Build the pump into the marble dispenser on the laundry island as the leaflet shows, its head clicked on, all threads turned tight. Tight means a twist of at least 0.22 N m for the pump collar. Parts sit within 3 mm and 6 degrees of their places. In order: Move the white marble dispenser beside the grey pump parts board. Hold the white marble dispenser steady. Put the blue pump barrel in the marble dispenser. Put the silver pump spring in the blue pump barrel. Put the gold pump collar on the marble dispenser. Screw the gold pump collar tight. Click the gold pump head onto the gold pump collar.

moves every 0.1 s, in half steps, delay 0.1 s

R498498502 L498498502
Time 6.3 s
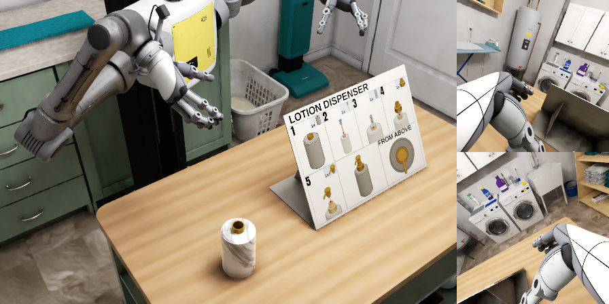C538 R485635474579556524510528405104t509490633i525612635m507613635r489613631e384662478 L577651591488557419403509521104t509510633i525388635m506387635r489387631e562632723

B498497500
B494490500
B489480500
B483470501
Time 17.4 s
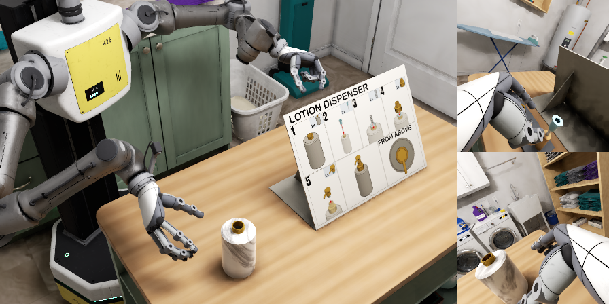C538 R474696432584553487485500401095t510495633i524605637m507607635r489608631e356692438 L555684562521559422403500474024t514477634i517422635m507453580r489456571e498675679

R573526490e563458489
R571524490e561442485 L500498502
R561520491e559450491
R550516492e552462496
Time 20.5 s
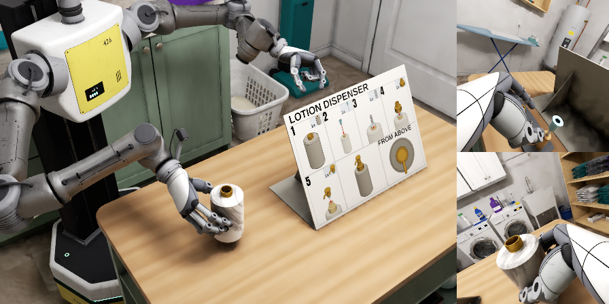C538 R490696450585553500500500400068t512509634i525593635m506594635r489591631e372675434 L555684562521559422403500474024t514477634i517422635m507453580r489456571e498674679

R467492609500474500500t502535494
R469492611500476500500t502535494
R477494612500474500500t502535494
R489492611500472500500t502535494
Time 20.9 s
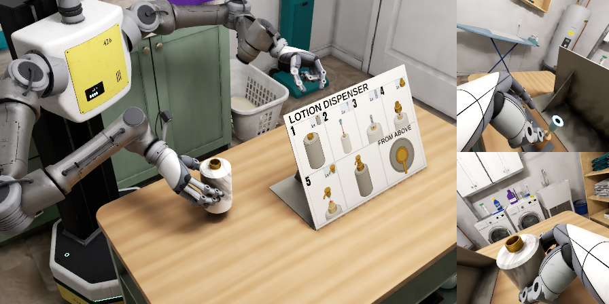C538 R483696473584553514517500401068t512509634i525593635m506594635r488591631e372676435 L555684562521559422403500474024t514477634i517422635m507453580r489456571e498674679

R505494612500472500500t502535494
R517496609502472500500t502535494m500490499
R533498606502470500500t502535494
R548498598500470498500t502535494
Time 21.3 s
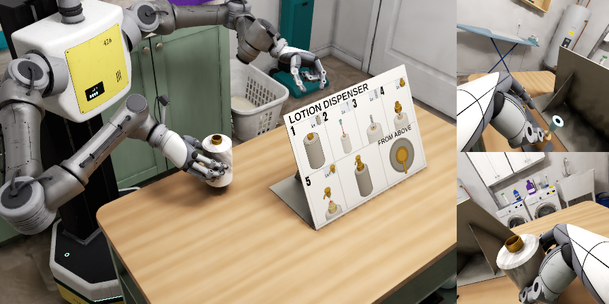C538 R485696497579553530536500407068t512509634i525593635m506594635r488591631e382680438 L555684562521559422403500474024t514477634i517422635m507453580r489456571e498675679

R564500591500472498500t502535494
R573500582500474500500t501535494
R580502574500474500500t501535494
R586502567500476498500t501535494
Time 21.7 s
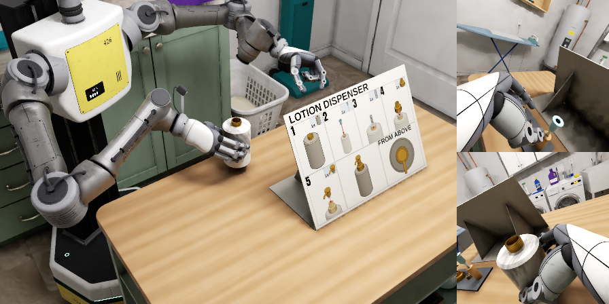C538 R499697516571554545554500416068t512509634i525593635m506594635r488591631e398683445 L555684562521559422403500474024t514477634i517422635m507453580r489456571e498675679

R588502565502476498500t501535494
R587502563502476500500t501535494
R585500559500478500500t501535494
R577498554500482498500t501535494
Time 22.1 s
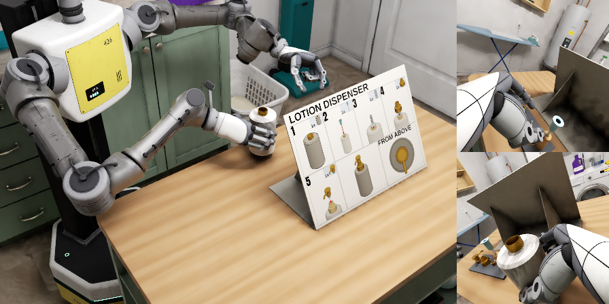C538 R518699531562554557567500426068t512509634i525593635m506594635r488591631e412683453 L555684562521559422403500474024t514477634i517422635m507453580r489456571e498674679

R562498543500484498500t501535494
R545498530500488498500t501535494
R523494514502494498500t501535494
Rt501535494
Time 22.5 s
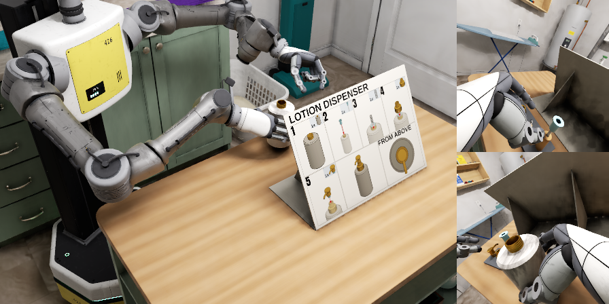C538 R530700540556554563575500434068t512509634i525593635m506594635r488591631e422680461 L555684562521559422403500474024t514477634i517422635m507453580r489456571e498674679

Rt501535494
Rt501535494
Rt501535494
Rt501535494
R496500500t501535494
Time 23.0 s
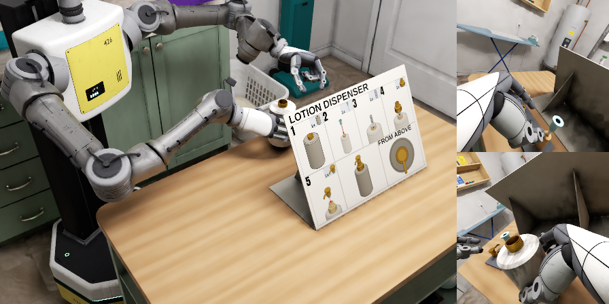C538 R530700540556553564575500434068t512509634i525593635m506594635r488591631e423681462 L555684562521559422403500474024t514477634i517422635m507453580r489456571e498674679

R496510500t501535494
R496514498t501535494
R496512498t500535494
R496508498t500535494
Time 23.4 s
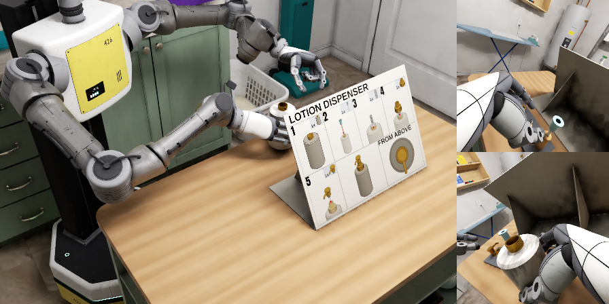C538 R531703540556553564575500434068t512509634i525593635m506594635r488591631e423682462 L555684562521559422403500474024t514477634i517422635m507453580r489456571e498674679

R496504500t500535494
R496500498t500535494
Rt500535494
Rt500535494
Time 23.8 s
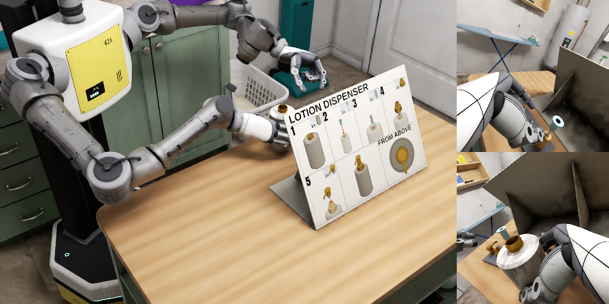C538 R531705540556553564575500434068t512509634i525593635m506594635r488591631e422684463 L555684562521559422403500474024t514477634i517422635m507453580r489456571e498674679

Rt500535494
Rt500535494
R496498500t500518499i499490500m500495500r500498500 L501502484
Rt500501500i500500501m500499500r500500501 L507510457
Rt500499500i500501500m500501500r500501500 L509516439
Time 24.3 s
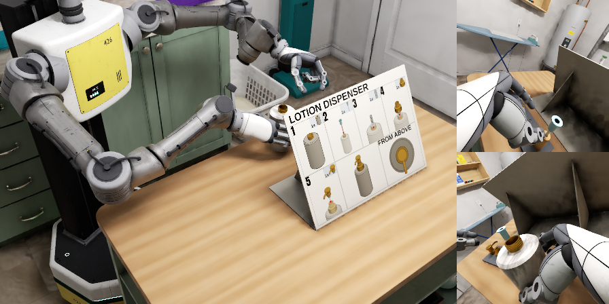C538 R530705540556553564575500434069t512508634i525593636m506595636r488591631e422684463 L555685560521559422403500475024t514477634i517422635m507453580r489456571e498675678

L511516439
Rt500500499i500500499m500501500r500501499 L508512451
Rt500499500i500501500m500501500r500502500 L505508463
Rt499496500i500505500m500505500r500505500 L502504476
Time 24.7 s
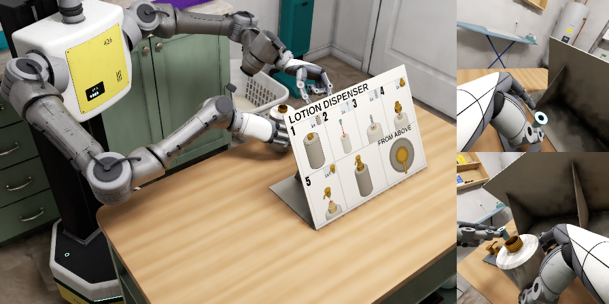C538 R531705540556553564575500434073t511506634i525595635m506596636r488592631e422684463 L558688549520559422403500475024t514477634i517422635m507453580r489456571e503682666

Rt499492500i500509500m500508500r500509500
Rt499495500i500506500r500508500
Ri500502500m500502500
Ri500499500m500499500
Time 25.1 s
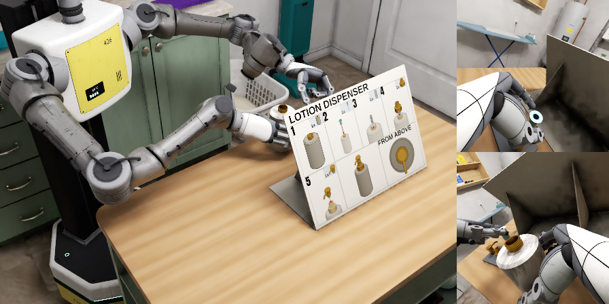C538 R530705540556553564575500434087t510499634i525603635m506604636r488602631e422684463 L559689547521559422403500474024t514477634i517422635m507453580r489456571e504683663

Rt501504500i500496500m500497500r501496500 Lt501496500i500503500
Rt501508500i500493500m500494500r501492500 Lt501493500i499507500
Rt502510500i500495500m500491500r500495500 Lt502490500i500510500
Rt501505500i500495500m500495500r500495500 Lt500498500i500503500
Rt500500501i500495500m500495500r500496500 Lt500492499i501508498m500500498r500500498
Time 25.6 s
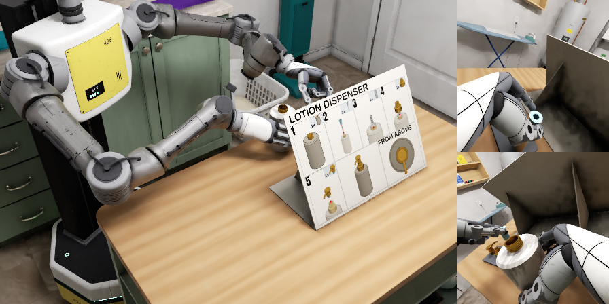C538 R530705540556553564575500434074t511506634i525596635m506597636r489596631e422684463 L559689547521559422403500474014t515471634i516428636m507453580r489456571e504683663

Rt500504500i500498500m500499499r500495500 Lt501485496i502515495m500500496r500500497
Rt501514499i500495500m500497499 Lt502480494i503519494r500500497
Rt501522498i499491500m500495499 Lt501482494m500500497r500500497
Rt501522498i499490500m500494500r500497500 L498484500t501482494m500500497r500500497e504488500
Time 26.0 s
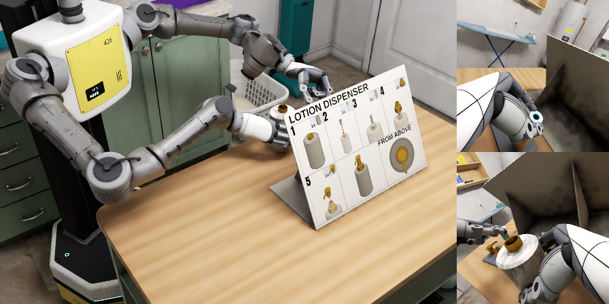C538 R530705540556553564575500434071t512508634i525594635m506595635r489592631e422684463 L559689547521559422403500474010t516468634i517431635m507453577r489456569e504683663

Rt501522498i499488500m500492500 L498462498t501482495i502519494m500500497r500500497e508476499
Rt501522498 L498434498t501483495m500500497r500500497e513460493
Rt501522498 L496408498t501482495m500500497r500499497e517448489
Rt501522498 L490390499500502500500t502482494i503518494m500500497r500499497e517436491
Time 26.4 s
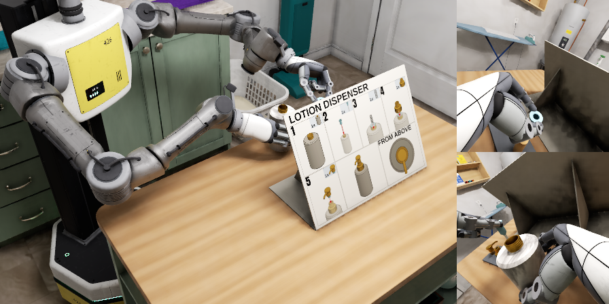C538 R530705540556553564575500434069t512509634i525593635m506595635r489591632e422684463 L559682547521559422403500474010t516468634i517431635m507453573r489456565e505679663

Rt501522498 L480386498t501481494m500500497r500499497
Rt501522498m500493499 L459396495500506500500t502481494m500499497r500499498
Rt501521498 L431414492500512500500t501482494
Rt501521498 L413442487500516500500t501482494r500498499
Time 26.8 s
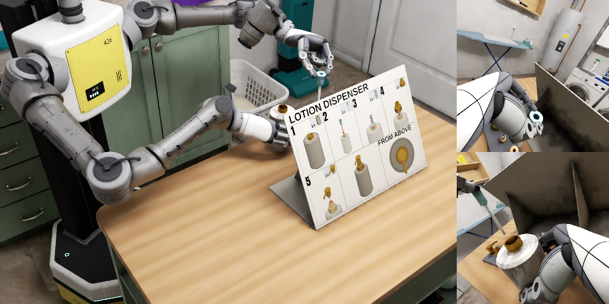C538 R530705540556553564575500434069t512509634i525593636m506594635r489591632e422684463 L555660546519558421403500476010t516468634i517431635m507452569r489455561e508666661

Rt501521498 L407474486502516500500t501482495
Rt501521498 L415498487502514500500t501482495e500494502
Rt501521498 L431506490500512500500t501482495
Rt501521498 L453506494500508500500t501482494
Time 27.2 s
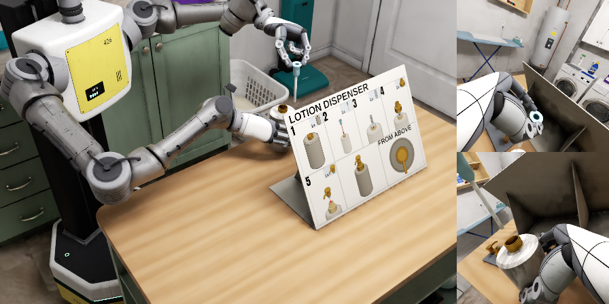C538 R530705540556553564575500434069t512509634i525593636m506594635r489591632e422684463 L537653543511559420401500486010t516468634i517431635m507452568r489453560e509662661

Rt501521498 Lt501482494
Rt501521498 L492500499t501482494
Rt500521498 Lt501482494
Rt500521498 Lt501482494
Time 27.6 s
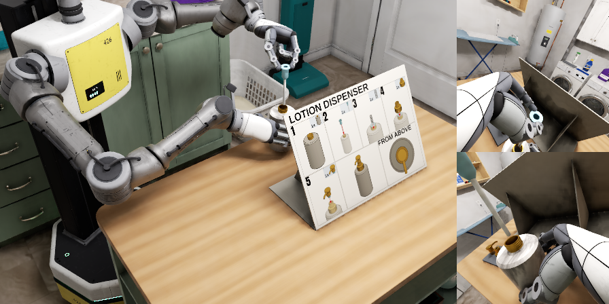C538 R530705540556553564575500434069t512509634i525593636m506594635r489591632e422684463 L531654542508559419401500490010t516468634i517431635m507452568r489453560e509662661

Rt500521498 Lt501482494
Rt500521498 L498500500t501482495
Rt500521498 L496508498t501482495
Rt500521498 L496520498t501482495
Rt500521498 L496538498t501482494
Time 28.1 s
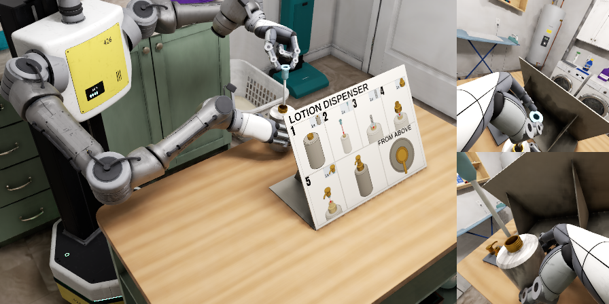C538 R530705540556553564575500434069t512509634i525593636m506594635r489591632e422684463 L531655542508559419401500490010t516468634i517431635m507452568r489453560e509662661

Rt500521498 L496552500t501481494
Rt500521498 L496564500t501481494
Rt500521498 L496568498t501482494
Rt500521498 L496562498t501482494e491540507
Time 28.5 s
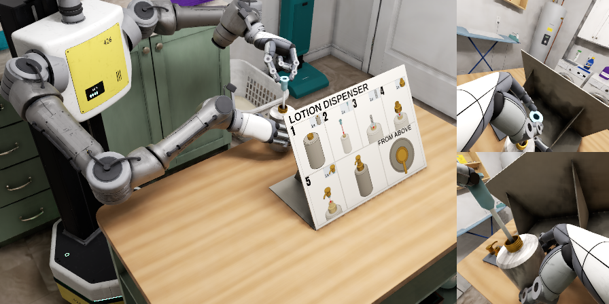C538 R530705540556553564575500434069t512509634i525593636m506594635r489591632e422684463 L531665543508559420401500490010t516468634i517431635m507452568r489453560e507670662

Rt500521498 L496548500t501482494
Rt500521498 L496524500t501482494
Rt500521498 Lt501482494
Rt500521498 L498498498t501482494
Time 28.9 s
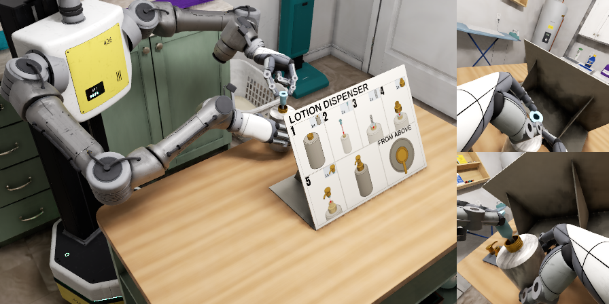C538 R530705540556553564575500434069t512509634i525593636m506594635r489591632e422684463 L531676543508559419401500490010t516468634i517431635m507452568r489453560e505676664

Rt500521498 Lt501482494
Rt500521498 Lt501482495
Rt500521498i499490500m500494500 L498502500500500504500t501482495
Rt500521498 L500506500501500508500t501482494
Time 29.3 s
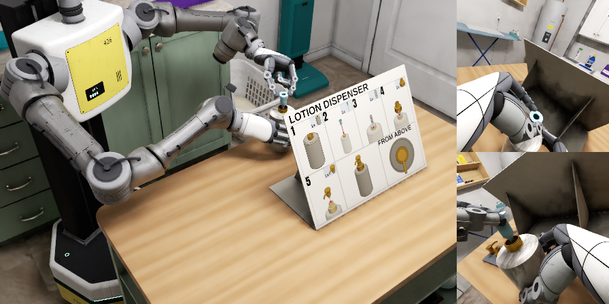C538 R530705540556553564575500434069t512509634i525593636m506594635r489591632e422684463 L531676542508559419401500490010t516468634i517431635m507452568r489453560e505676664

Rt500521498 L500510500t502481494
Rt500522498i499489499 L498512500502500502500t502481494
Rt500522498m500493499 L496514498t502482494
Rt500522498 L496516498t502482494
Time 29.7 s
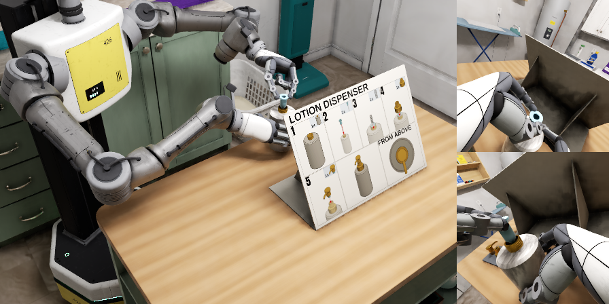C538 R530705540556553564575500434069t512509634i525593636m506595636r489591632e422684463 L531678542506560420401496490010t516468634i517431635m507452568r489453560e505677664

Rt500522498 L498518500t502482494
Rt499521498 L498522500t502482494
Rt499520498i499490500m500494500 L498520500t502482494
Rt499520499 L496518500t502482495
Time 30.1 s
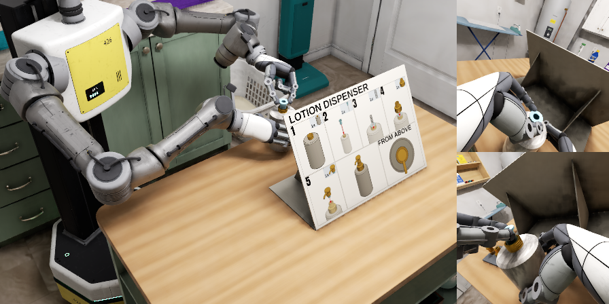C538 R530705540556553564575500434069t512509634i525593635m506594635r489591632e422684463 L531683542506560420401496490010t516468634i517431635m507452568r489453560e504680664

Rt499519499 L496512500t502482495
Rt499519499 L496506498t502482495
Rt499521498 L498502498t502481494
Rt499522498i499489500 Lt502481494
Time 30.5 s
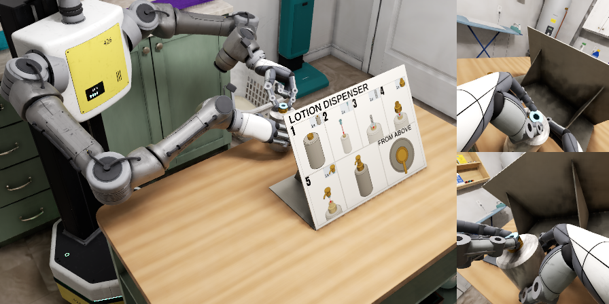C538 R530705540556553564575500434069t512509634i525594635m506595636r489591632e422684463 L531686542506560420401496490010t516468634i517431635m507452568r489453560e504682664

Rt499522498 Lt502482494
Rt499522498 Lt502482494
Rt499522497m500493499 Lt501486496i501513496
Rt499522497 Lt500495499i500505499
Rt499522498 Lt500501500i501500500
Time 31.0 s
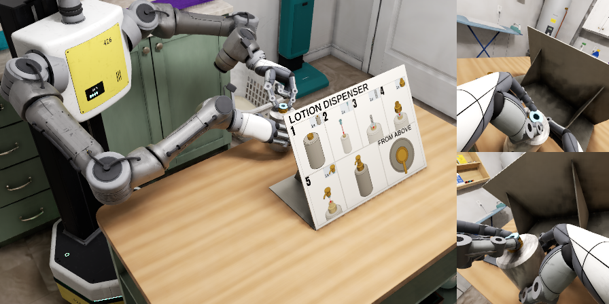C538 R530705540556553564575500434069t512509634i525594636m506595636r489591632e422684463 L531686542506560420401496490010t516468634i517431635m507452568r489453560e504682664

Rt499521498 Li501499500
Rt499520499
Rt498519499i500490500m501494500 Lt500501500i500499500
Rt498519499 Lt500502500i500498500
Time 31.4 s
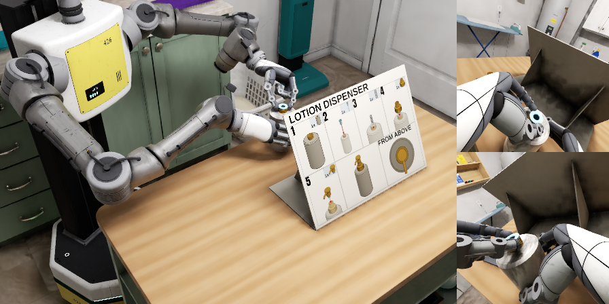C538 R530705540556553564575500434069t512509634i525593636m506594635r489591632e422684463 L531686542506560420401496490013t515470634i518429635m507452568r489453560e504682664

Rt499521498 Li500498500
Rt499522497i499489499m500493499 L498494502
Rt499522497 L503476518500498500500m500501503r500501503
Rt499522498 L511458537500494500500t500501500i499499500m500501506r500501505e497460532
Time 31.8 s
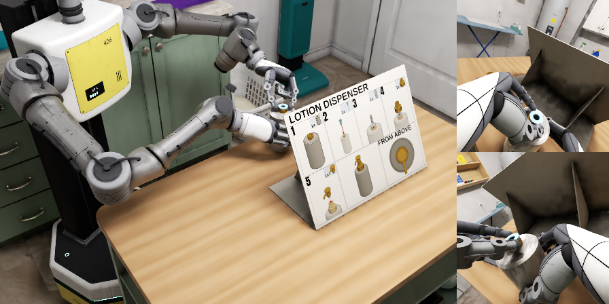C538 R530705540556553564575500434069t512509634i525593636m507595636r489591632e422684463 L532686543506560420401496490016t515472634i518427635m507452568r489453560e504682665

Rt499521498i499490500m500494500 L531462558500486498500m500500506r500501506e490460545
Rt498519499i499491500m500495500 L550482570500478496500i499499500m500500507r500501506e482478548
Rt498518499i499492500 L562500573500472498500m500500506r500502505e481490540
Rt498517499 L566514565500470498500m500501504r500502504e484502527
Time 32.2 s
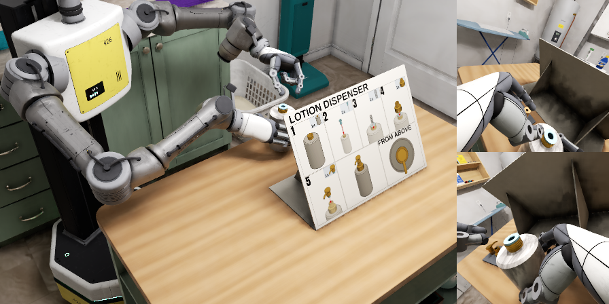C538 R530705540556553564575500434069t512509634i525594635m506595636r489591632e422684463 L538680554514560421402497481017t515472634i517426635m507453575r489455567e501675673

Rt498518499i499491500 L558540545500470496500m500500502e490530503
Rt498520498i499490500m500494499 L550568524500468496500m500500501e496558480
Rt498520498 L543584511500470496500e498570470
Rt498521498i499489500 L539584509500472496500e495570466
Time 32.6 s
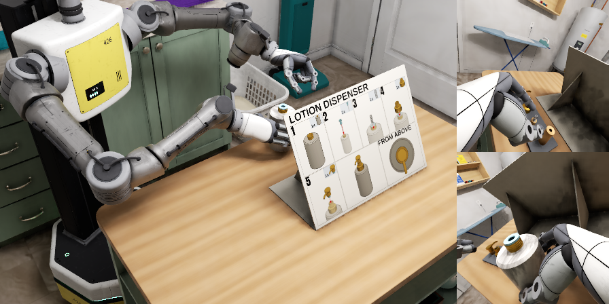C538 R530705540556553564575500434069t512509634i525594635m506595636r489591632e422684463 L552688564531559425408498460017t515473634i517426635m507453579r489457571e498680676

Rt498521498m500494500 L533572515500474496500e494556474
Rt498521498 L528556520500480498500
Rt498521498 L515530513500488498500
Rt498521498 L504510506
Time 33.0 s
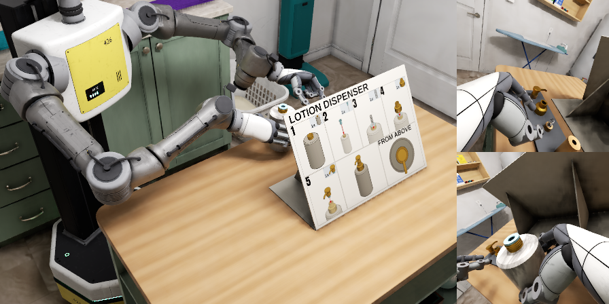C538 R530705540556553564575500434069t512509634i525593636m506595636r489591632e422684463 L560703568545558432416500445017t515473634i517426635m507453580r489457571e497690672

Rt498522498
Rt498522498
Rt498522498
Rt498522498
Rt498522498 L496498498
Rt498522498 L496496498
Rt498522498 L496496498
